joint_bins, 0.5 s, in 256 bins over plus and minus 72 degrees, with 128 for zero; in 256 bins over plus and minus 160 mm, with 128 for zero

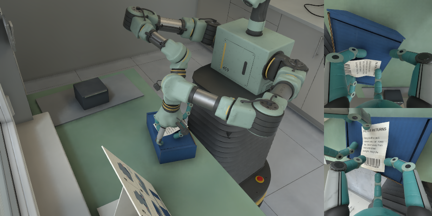R joints 106 28 -100 129 -126 69 44, 428 17 85, 31 43 -85, -60 -60 -53, 48, tips 0 -40 147, 22 12 146, -27 15 146. L joints 97 24 -89 90 -115 106 60, 528 72 74, 1 -11 -99, 89 45 -4, 59, tips 0 37 138, 32 -19 139, -33 -18 139. Torso joints 179. Base. Camera 1032 666 839, -49 -60 -63, -80 61 4

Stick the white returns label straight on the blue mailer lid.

128 128 128 128 128 128 128 103 128 127 128 128 128 128 125 131 129 128 128 128 128 128 128 128 107 128 128 128 128 128 128 128 128 128 128 128 128 128
